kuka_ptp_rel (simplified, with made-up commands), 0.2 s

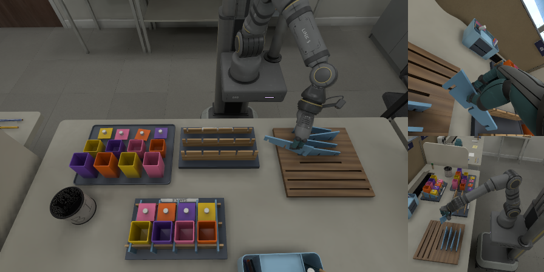R joints -10 13 13 106 -46 44 75, 517 100 117, 1 -2 -100, 90 -43 2, 0, tips 13 34 103, 20 45 105, 5 44 105. Torso joints 400. Base. Camera 866 -182 694, -55 -1 -83, 0 100 -1

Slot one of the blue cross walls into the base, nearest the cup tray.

PTP_REL {A1 1.93, A2 -1.54, A3 -2.59, A4 0.86, A5 0.70, A6 2.53, A7 2.68}
